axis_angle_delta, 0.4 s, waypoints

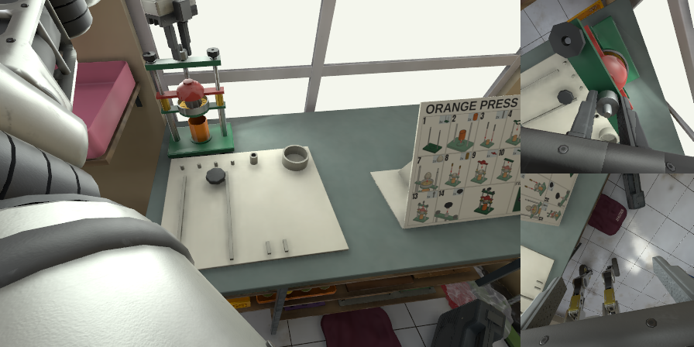R 505 -211 406, 0 0 -100, 0 -100 0, 110. L 443 617 293, 0 0 -100, 99 15 0, 26. Base. Head 41 48. Camera 100 53 540, 50 44 -74, 66 -75 0

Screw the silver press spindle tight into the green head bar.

right position: 0.0 0.0 0.0
left position: -0.1 -0.1 -0.1; rotation: 0.00 0.00 -1.00 49.4; gripper: 1.5
base: 0.0 0.0 0.0
